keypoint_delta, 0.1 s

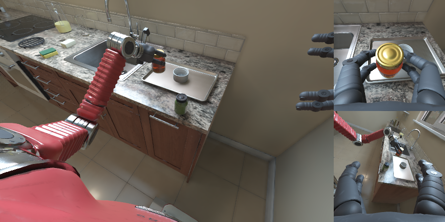R 297 167 256, -76 34 55, 44 -36 83, 126, tips 18 -74 147, 18 74 147, -18 74 147, -18 -74 147. L -46 354 664, 46 56 69, 83 0 -56, 51, tips 18 34 146, 18 -33 146, -18 -38 147, -18 38 147. Camera 519, 0 75 66, 100 0 0

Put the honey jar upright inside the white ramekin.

R500500499500500500499499500 L546499523498499495527499486t500484496i500524493m500527493r500472493
